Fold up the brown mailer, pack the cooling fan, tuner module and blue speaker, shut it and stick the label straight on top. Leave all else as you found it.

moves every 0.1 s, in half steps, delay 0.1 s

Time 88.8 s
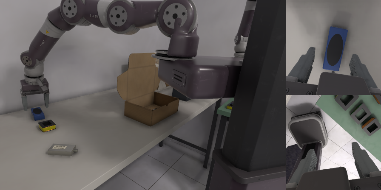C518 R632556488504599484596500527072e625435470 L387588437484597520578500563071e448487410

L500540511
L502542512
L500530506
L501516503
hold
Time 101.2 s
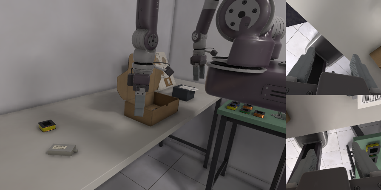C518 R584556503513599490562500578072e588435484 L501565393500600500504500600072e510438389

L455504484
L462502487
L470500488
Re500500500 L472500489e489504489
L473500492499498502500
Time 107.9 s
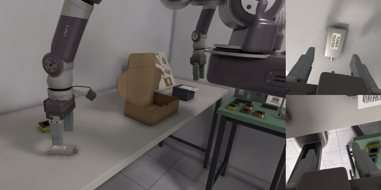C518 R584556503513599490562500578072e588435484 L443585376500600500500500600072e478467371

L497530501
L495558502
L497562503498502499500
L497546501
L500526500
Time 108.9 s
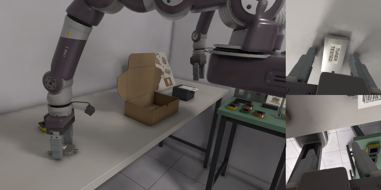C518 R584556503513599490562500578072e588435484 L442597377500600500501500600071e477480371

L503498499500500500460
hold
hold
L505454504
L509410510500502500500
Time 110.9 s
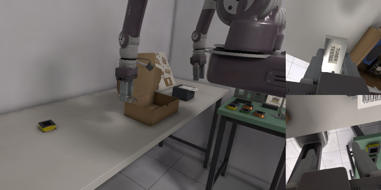C518 R584556503513599490562500578072e588435484 L489567428500600499536501593039e507444408

L567504591503514499500
L567506593503516499500
L567506593503516499500
L567506593503516499500
L564504594503514499500
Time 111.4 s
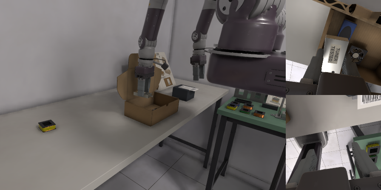C518 R584556503513599490562500578072e588435484 L506568452500600499549501587039e521449421

L564504594503514499500
L565506592503516499500
L565506592503516499500
L561504586503514499500
L539502554
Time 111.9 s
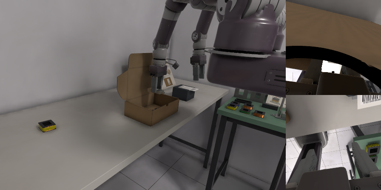C518 R584556503513599490562500578072e588435484 L523570477500600499560501580039e535460431

hold
L502498501
L501496498500502500500
L501498498
hold
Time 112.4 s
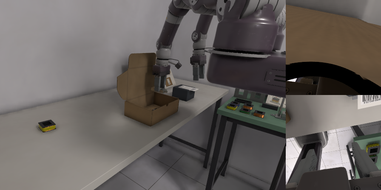C518 R584556503513599490562500578072e588435484 L526571482500600500562500578039e538465433

L501498498
hold
L500496496
L498498495
hold
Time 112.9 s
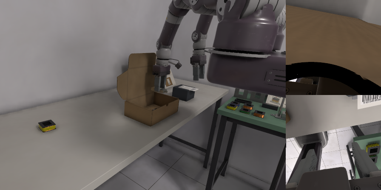C518 R584556503513599490562500578072e588435484 L526571482500600500562500578039e538465433

hold
hold
L503540497
L505582498
L503604497
L501598498
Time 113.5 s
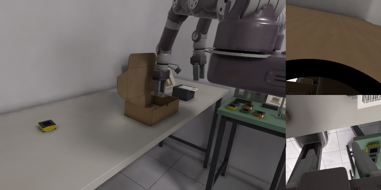C518 R584556503513599490562500578072e588435484 L526579482500600499562501578039e538473435

L501574498
L501546498
L501520498
hold
L501498498
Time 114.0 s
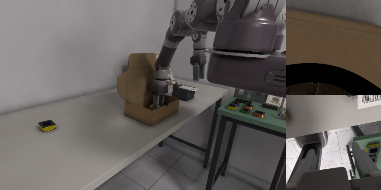C518 R584556503513599490562500578072e588435484 L526596482500600499562501578039e538489435

hold
R497494497500500500460 L501498496500498500512
R488476493503500503460
R477458489506500507460 L500490496
R469448486507500509468 L500454496503498499500
R467446485507500509500 L499416497505496498500
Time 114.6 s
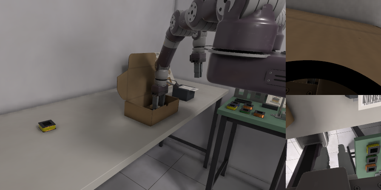C518 R581552503511599492562500578021e588432480 L526596482500600499562500579051e538488435

R465448484507500509500 L501396498506494496500
R461450480507500509500 L497396492506494496460
R443454471506500511500 L484414474506492496460
R424458459506500511500 L470436452503492497460
R411460452505498509500 L454454430503494497500
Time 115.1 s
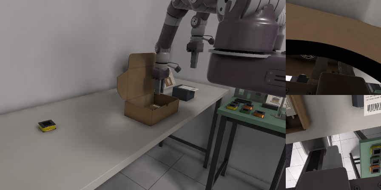C518 R572539499503600498562499578000e589422468 L526575481502600505558495581024e536463432

R407460448505498509500 L444466418506494496500
R405462447506500511500 L442474413506494496500
R405462447506500511500 L442476413503494497500
R407462448505500510500 L442474413503492497500
R404462449505500510500 L442474413503492497500
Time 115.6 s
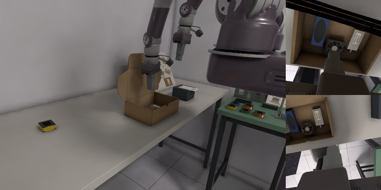C518 R546528486494600506562499578000e583417455 L511564460505599511552488584000e525447422

R404464454506498513500 L441474410505494498500
R405466463506498511500 L443476411505494498500
R404468488506500511500 L443476411503494497500
R404472514506500511500 L442476413503492497500
R404476537506500511500 L441476421505492498500
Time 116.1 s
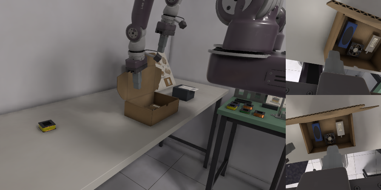C518 R523520477487598512562499579000e576417448 L498558440507598516547482587000e512438406

R411480547506500511500 L441480432505494498500
R446488534 L437486462503494497500
R482496514 L434494500503494497500
L432502536505494498500
L436504554505494498500
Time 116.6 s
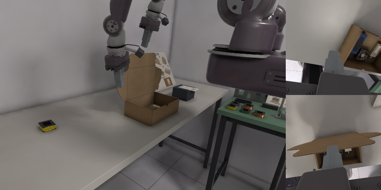C518 R503515485480597516562500579000e568423451 L479553425510597522540476588000e503437394

L459502540503496499500
L485500516
hold
hold
hold
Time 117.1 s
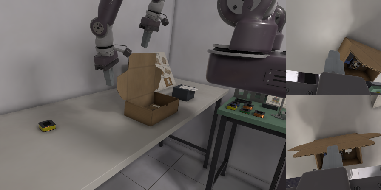C518 R503516485480597516562500579000e568423451 L470554433510596524537474589000e499443396

R502498501
R501498503 L501500503
L503500503
R504498501
hold
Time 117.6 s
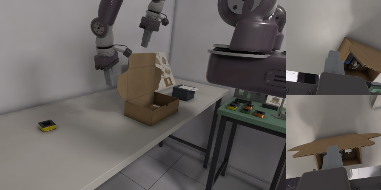C518 R503516485480597516562500579000e568423451 L470555433510596524537474589000e499443396

R503498499
hold
R505510498
R515530495
R519538495
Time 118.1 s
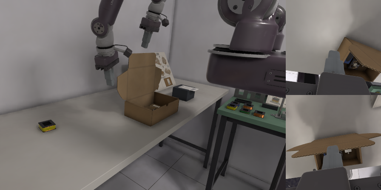C518 R503516485480597516562500579000e568423452 L470555433510596524537474589000e499443396

R517532496
R510520495
R505508498
R509504493
R518506486
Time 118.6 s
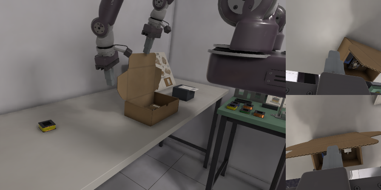C518 R506523485479596516562500579000e567424452 L470554433510596524537474589000e499443396

R528510479
R536512473
R540514470
R542518469
R539522472
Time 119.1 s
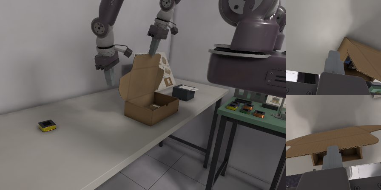C518 R514524478479596517562500579000e571421449 L470554433510596525537474589000e499443396

R533530476
R527542481
R524554484
R517566490
R511568494
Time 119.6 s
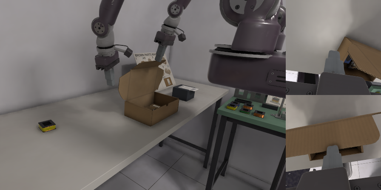C518 R520530473479596517562500579000e573421447 L470554433510596525537474589000e499443396

R508566497
R503564499
R495558507
R483550515
R483536517
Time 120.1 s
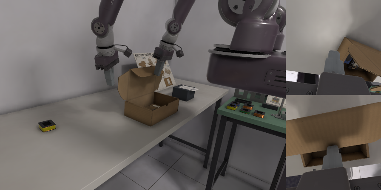C518 R521547473480597516562500579000e565432450 L470554433510596525537474589000e499443396

R490518509
R519500501497502501500 L506502513502498501500
R557488492493504502500 L510508534505498504500
R566484496488506502500 L511508539504498506500
R546488509 L508504523
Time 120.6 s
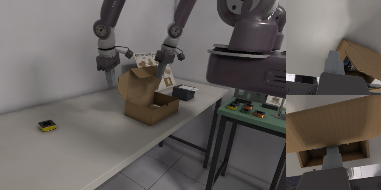C518 R525551474479597513563503577000e564433453 L471556438508596526537473589000e500444398

R524496522496504500500
R516498524
R519498518496502500500
R521496517493502502500
R521496519491502501500e505496530 Le498502499
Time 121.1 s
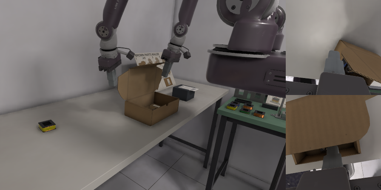C518 R532550479479597511566506575000e564428460 L471557439507596527537473589000e500445399

R521496523492502499500e518502524
R536492540492504499500
R550486558491506501500
R552494565489508500500
R546500574487508499500
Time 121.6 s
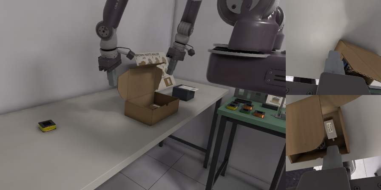C518 R538549487478597505568512573000e569427469 L471556439507596527537472589000e501444399

R540504584487508499500
R529508591487510499500
R513512591487510501500
R496516587487508501500
R473520573488508502500
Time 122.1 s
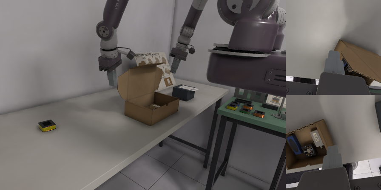C518 R546550510477597494573521565000e578434485 L471556439507596527537473589000e500445399

R442524550488510502500
R435520528491508501500
R460510508
R487500499
R498496495
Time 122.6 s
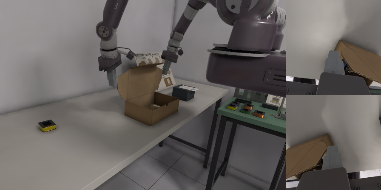C518 R536556523477596486577527557000e574448492 L471557440507596527537473589000e501445399

hold
hold
hold
R497500497 L499498497
R498498495
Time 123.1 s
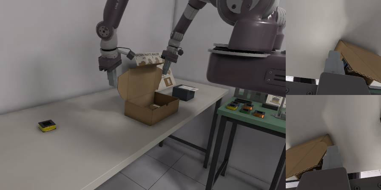C518 R536555523476596486577527558000e574447492 L471556440507596527537473589000e500445399

hold
hold
hold
R497498486 L513500511
R494498472498502499500 L524500522499502497500
R499498470497500497500 L529498518
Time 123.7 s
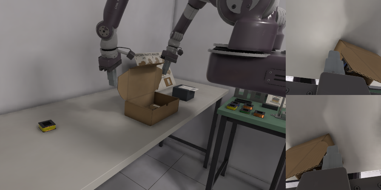C518 R535555522476596487577527558000e574447491 L471556440507596527537473589000e501445400

R508498473495500496500 L528498505497502497500
R517498468496498494500 L533498494496502494500
R521498459494496493500 L540498490497502492500
R521498446492496493500 L554498489495502491500
R520498439492498493500 L564498491495504491500
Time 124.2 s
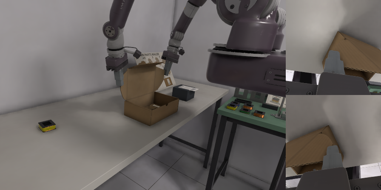C518 R538555514480597484578526557000e573444489 L480556441511597523537474589000e504443402

R510500435 L568500501497502492500
R499500433 L567500516
R485500434498498499500 L562500529
R480498447 L548498532
R498498499 L502498501
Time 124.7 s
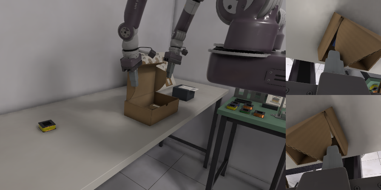C518 R538556498484597481578525557000e570439483 L496556444515597520537475589000e511440407

R518498552 L452498468
R520498579 L426498458
R509500581501502503500 L421500471501500503500
R483502566504502506500 L430504498502500505500
R463504545506502507500 L446504522504498506500
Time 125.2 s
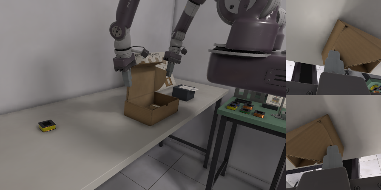C518 R540555507484597480578525557000e573443488 L488556440516597521537475589000e505442403

R472502523 L469502520504498506500
L489500506
hold
hold
R501498498
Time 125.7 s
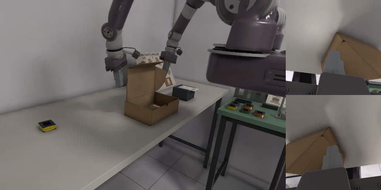C518 R535556516481596482578526557000e572447490 L478557443512597523537474589000e503445403

hold
R493500484 L513500510499500497500
R481502456499500497500 L535502525
R473502438497498497500 L550502537497502497500
R468500434 L552500542
